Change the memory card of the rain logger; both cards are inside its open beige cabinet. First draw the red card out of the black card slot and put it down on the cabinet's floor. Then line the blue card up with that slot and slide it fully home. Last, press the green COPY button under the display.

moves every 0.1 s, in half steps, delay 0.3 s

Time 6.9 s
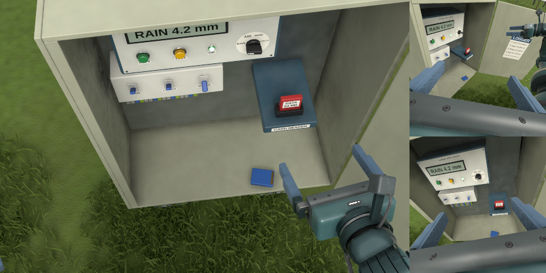C562 R536664329478535591597499524110e586706256 L417648297577530556558503418110e328691268

hold
R500502500 L500502500
R500508500e500508500 L500508500e500508500
R500516500e500516500 L500516500e500516500
R500524500e500522500 L500524500e500524502
R500530500e500530500 L500530500e500530502
R500536500e500536500 L500536500e500536500
R500542500e500544500 L500544500e498542498
R500550500e498552500 L500550500e498550494
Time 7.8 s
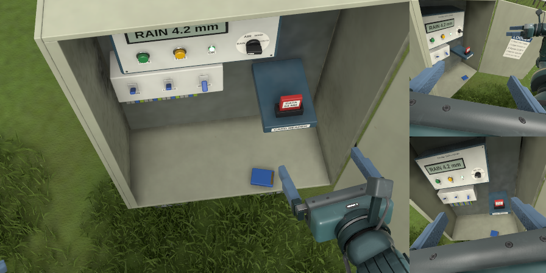C562 R536667329478535591597499524110e586710256 L417652297577530556558503418110e328694268

R500552500e498554500 L500550500e498550494
R500548500e498548500 L500546500e498546498
R500544500e500542500 L500544500e500544500
R500540500e500540500 L500542500e500542502
R500538500e500538500 L500540500e500540500
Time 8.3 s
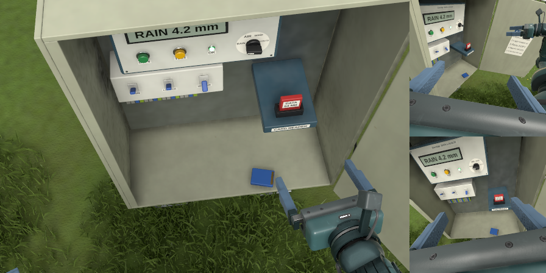C562 R536679329478535591597499524110e586722256 L417663297577530556558503418110e328706267

R500536500e500536500 L500536500e500536500
R500538500e500536500 L500536500e500536500
R500538500e502536500 L500538500e500538502
R500542500e502540500 L500542500e500542502
R500544500e500544500 L500544500e500546502
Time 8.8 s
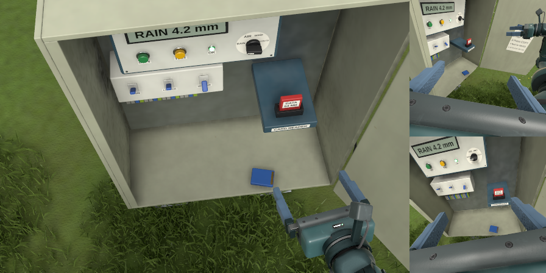C562 R536690329478535591597499524110e586732256 L417674297577530556558503418110e328717267

R500544500e500544500 L500544500e500544500
R500544500e500546500 L500544500e500544498
R500544500e500544500 L500544500e500542500
R500544500e500544500 L500544500e500544500
R500544500e500542500 L500544500e500544500
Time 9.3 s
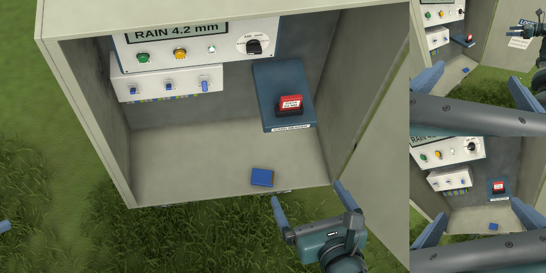C562 R536701329478535591597499524110e586743256 L417685297577530556558503418110e328728267

R500544500e500544500 L500544500e500544500
R500542500e500542500 L500542500e500542500
R500540500e500540500 L500542500e500542500
R500540500e500540500 L500540500e500540500
R500538500e500538500 L500538500e500538502
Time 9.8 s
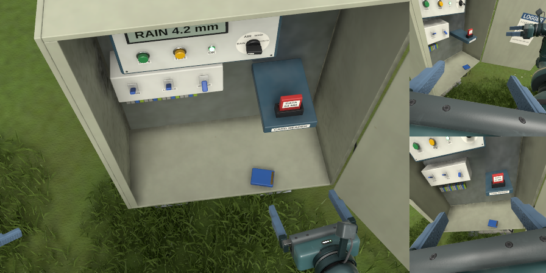C562 R536713329478535591597499524110e586755256 L417697297577530556558503418110e328739267

R500538500e500538500 L500536500e500538502
R500536500e500536500 L500536500e500538500
R500536500e500536500 L500538500e500536500
R500538500e500538500 L500540500e500538498
R500538500e500538500 L500538500e500538500
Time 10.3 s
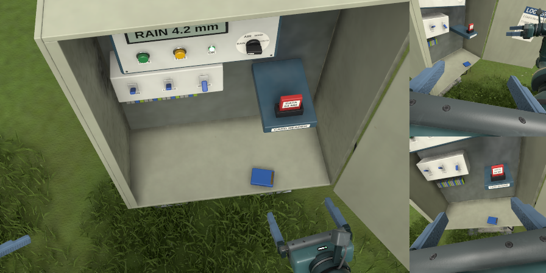C562 R536723329478535591597499524110e586765256 L417707297577530556558503418110e328750267

R500538500e500538500 L500536500e500536500
R500536500e500536500 L500536500e500536500
R500536500e500536500 L500536500e500536500
R500534500e502534500 L500534500e500534502
R500540500e500540500 L500540500e500540500
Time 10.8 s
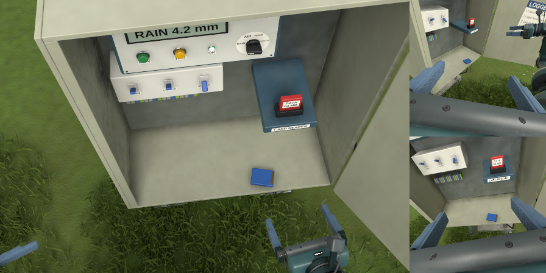C562 R536733329478535591597499524110e586775256 L417717297577530556558503418110e328759267

R500540500e500540500 L500540500e500540500
R500538500e500538500 L500538500e500538500
R500534500e502532500 L500532500e502534504
R500526500e504524502 L500526500e504530508
R500518500e502518504 L500520500e500520506
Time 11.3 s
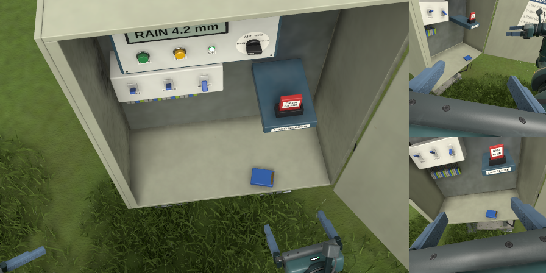C562 R536743329478535591597499524110e586785256 L417727297577530556558503418110e328769267

R500510500e500510502 L500512500e498512504
Re500504498
R500504500 L500502500
hold
hold
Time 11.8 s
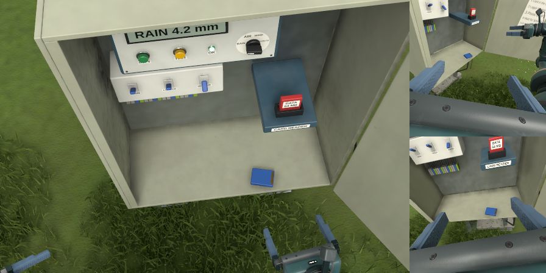C562 R536749329478535591597499524110e586791256 L417733297577530556558503418110e329776268

hold
R515522511504498502497
R531546524510494505493
R540568544514494507500
R535574558516496507493
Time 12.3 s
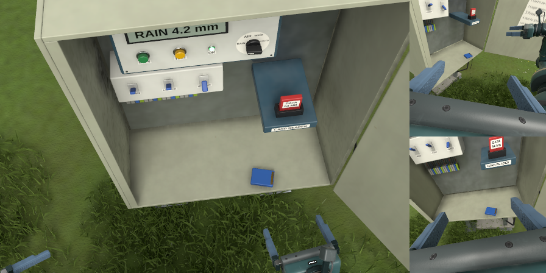C562 R536749329478535591597499524110e586791256 L417733297577530556558503418110e328776268

R522570573516500507500
R507562586515504509494
R487550597513504509500
R475538601510504507493e501494528
R468520604504504506500e513468551
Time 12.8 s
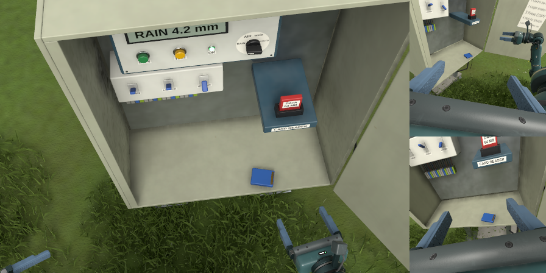C562 R544765341473523594596501527096e576816253 L417733297577530556558503418110e328776268

R466504604498504506493e516448571
R475484591494506502500e520426575
R488474577488508501500e516424571
R498464566486508499500e504432572
R505452558482508497500e486438583
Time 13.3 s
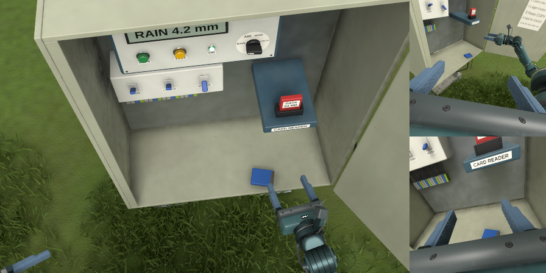C562 R538773368475516596597506524076e576813263 L417733297577530556558503418110e329776268

R513444549478510495500
R514436543476510493500
R512428539473506489500
R510418536469502488500
R510412534465502488500
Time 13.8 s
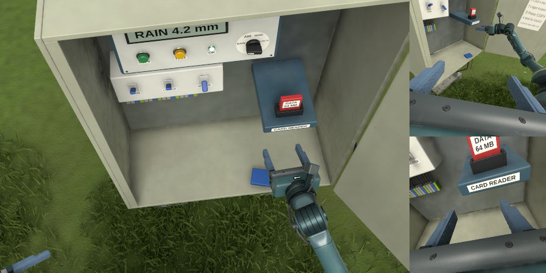C562 R538764385483529594599507516076e575797284 L417733297577530556558503418110e328776268

R508414534465502488500
R507428528471502490500
R507446520480502493500
R507470512
hold
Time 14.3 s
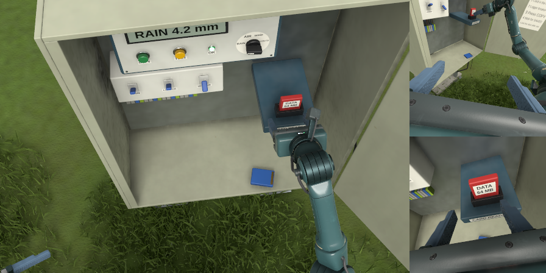C562 R541744395490557582599502512076e559773307 L417733297577530556558503418110e328776268

hold
hold
R511514517500502500500
R520528537500504500500
R515538547500504500500
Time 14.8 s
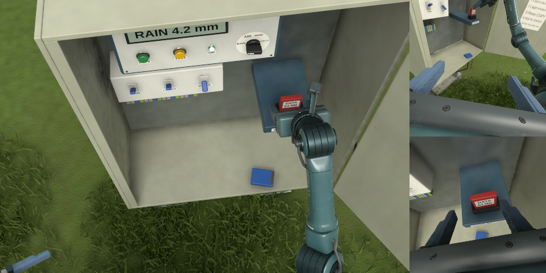C562 R542737397492564576599500511076e551761310 L417733297577530556558503418110e328776268

R504536546
R498534542
R498532536
R499520522
hold
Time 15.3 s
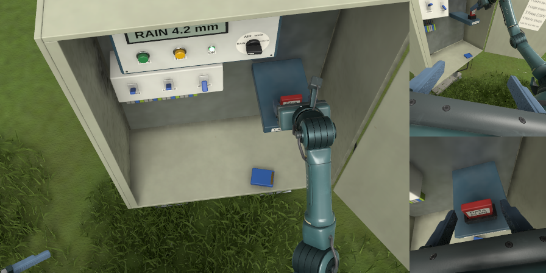C562 R545743406493564576600500509076e549762312 L417733297577530556558503418110e328776268

hold
R500498500500500500464
R500500500
hold
hold
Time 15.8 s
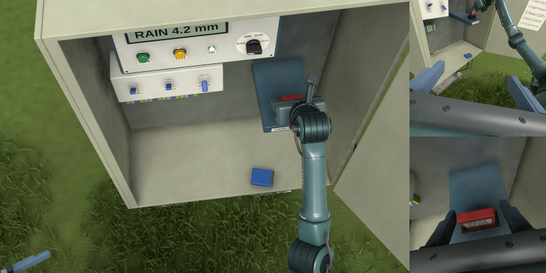C562 R545748411493564576600500509076e547762313 L417733297577530556558503418110e328776268

hold
hold
hold
hold
R500478500500500500507
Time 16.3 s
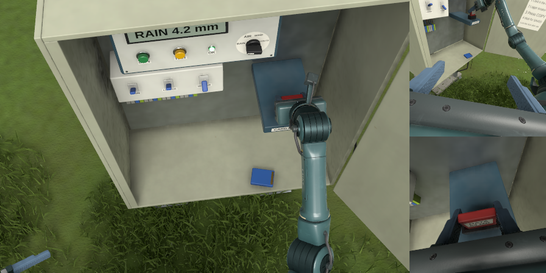C562 R545748411493564576600500509053e547762313 L417733297577530556558503418110e328776268

R498456500
R486442503504496502500
R466450508506490506500
R437470517511482509500
R411492523515474513500
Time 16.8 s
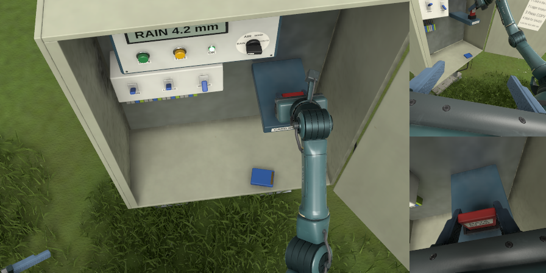C562 R545743411493564576600500509053e545758313 L417733297577530556558503418110e328776268

R399522519513470513500
R400546511509472512500e491564521
R404562505502474508500e485568519
R410572503498476502500e487562511
R416578499498478498500e489554511
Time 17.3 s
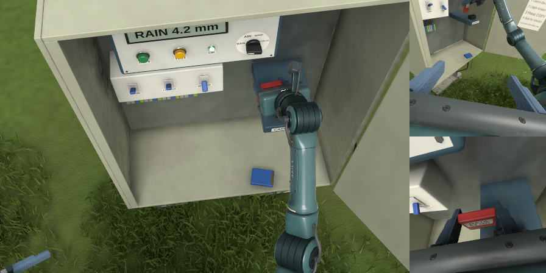C562 R527738415474556579596507526054e539757315 L417733297577530556558503418110e328776268

R418580496496478496500e486554507 Le500500500
R420584494496478496500e480552509
R423580490498480496500
R429590486498480494500
R433590482498478494500
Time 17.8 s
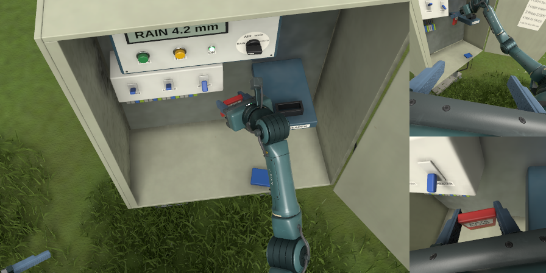C562 R504757416458556571588508546054e535773319 L417734297577530556558503418110e329776269

R444592473498476494500
R458598464500474492500
R480600455500474492500
R495600450500476492500
R505598448500476494500
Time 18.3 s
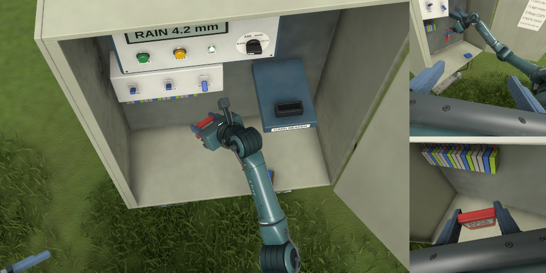C562 R486780412448559561578505562054e533788318 L417733297577530556558503418110e329776268

R505598450502476494500e528562462
R502594460502480496500
R496588470500484496500
R497568482498490498500
R498550492
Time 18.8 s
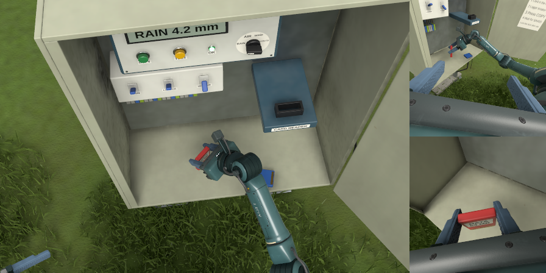C562 R483806399440563549562499578054e541805310 L417733297577530556557503418110e329776268

R500538498500498500500
R498530500
R500518500
hold
hold
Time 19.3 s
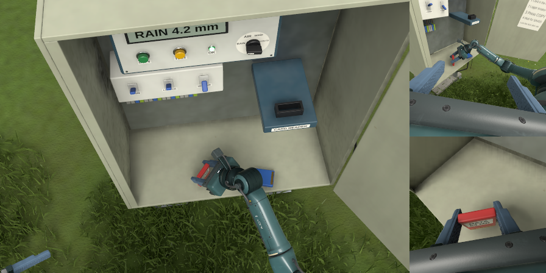C562 R483823395437564544556498583054e542813305 L417733297577530556558503418110e329776268

R500506500498500498522
hold
hold
hold
hold
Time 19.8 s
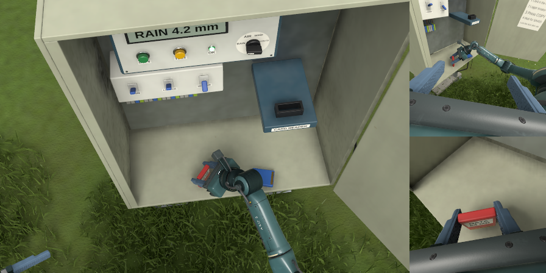C562 R483825395437564543555499583059e542813305 L417733297577530556558503418110e328776268

R500500500
hold
hold
hold
hold
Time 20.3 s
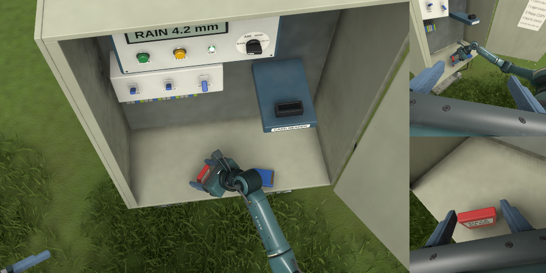C562 R483825395437565543555499583076e542813305 L417733297577530556558503418110e328776268

R515484489
R533468478
R547460473
R551466475500496496503
R559486483495488488500
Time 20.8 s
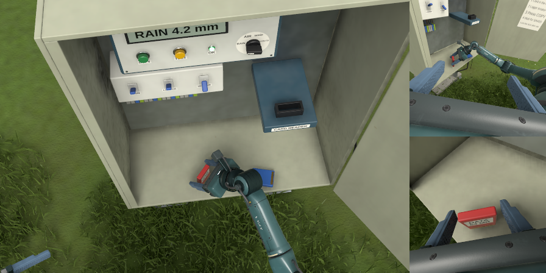C562 R484824394437565543555499583076e543813304 L417733297577530556558503418110e329776268

R570508492491478482500
R574520498491474478500
R576522496491474476500
R578522494491474476500
R578522494489474477500
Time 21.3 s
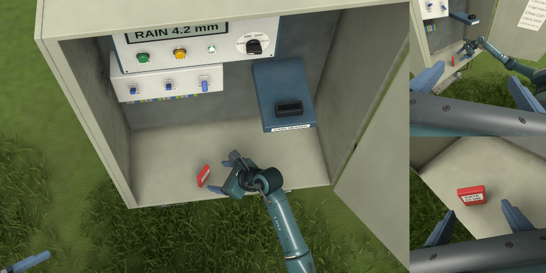C562 R498819389439570536549497587079e551808303 L417733297577530556558503418110e328776268

R576520494491476476500
R572518492491476478500
R560516491493480482500
R540510494495486488500
R522506497
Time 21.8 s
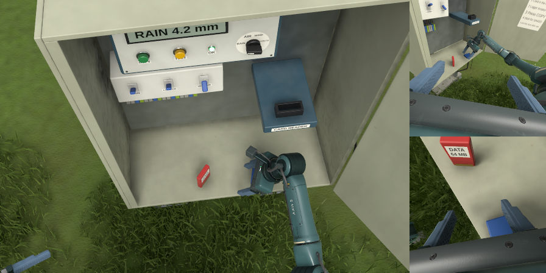C562 R518824388448584516526498596079e552798307 L417733297577530556558503418110e328776268

hold
hold
hold
R495504516500502498500
R492510532500504498500
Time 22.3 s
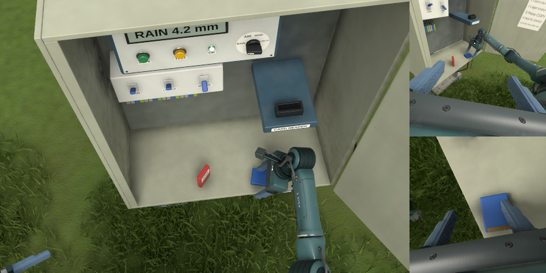C562 R528827386455589507516500599079e551794309 L417733297577530556558503418110e328776268

R490516537500504500500
R494520532500504500493
R497522524
R499522516
R500516506
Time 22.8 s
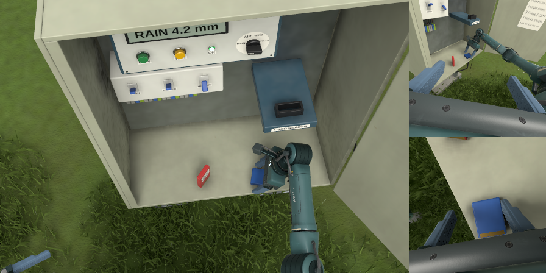C562 R527829391455589508518500598079e545791313 L417733297577530556558503418110e328776268

hold
hold
R500500500500500500468
hold
hold
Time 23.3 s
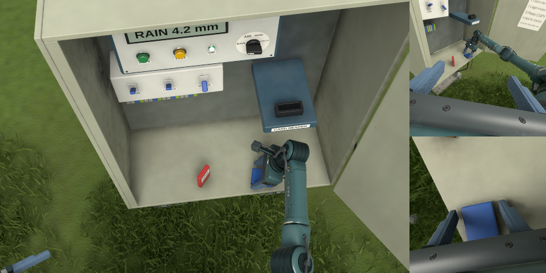C562 R526833394455589508519500598072e540789316 L417733297577530556558503418110e328776268

hold
hold
hold
hold
hold
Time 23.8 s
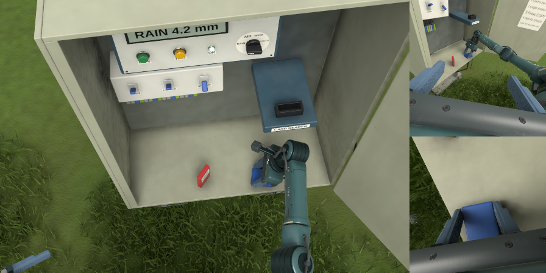C562 R526833394455589508519500598053e540789316 L417733297577530556558503418110e328776268

R501484484
R500466468502502502500
R488454467506508506500e558542459
R467450482513516509500
R448442507517522511500
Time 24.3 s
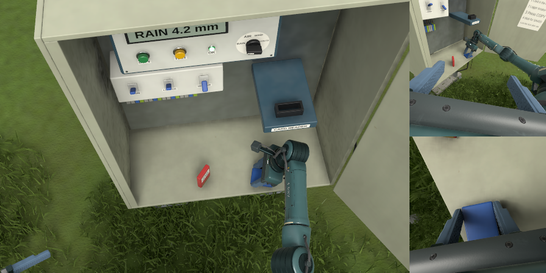C562 R526832394455589508519500598053e542790315 L417733297577530556558503418110e329776268

R441436525519526513500
R450442533519528515500
R465452528519528519500
R479458519521526521500
R487458511523522521500
